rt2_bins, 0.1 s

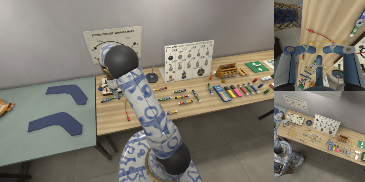R 481 125 153, -27 -16 -95, 94 -23 -23, 21, tips 0 -18 133, 16 9 132, -16 9 132. Base. Head -14 53. Camera 12 133 813, 58 -15 -80, -24 -97 0

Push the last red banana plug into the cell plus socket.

0 121 123 115 138 147 141 217 128 128 128 128 128 128 128 128 128 128 128 128 128 128
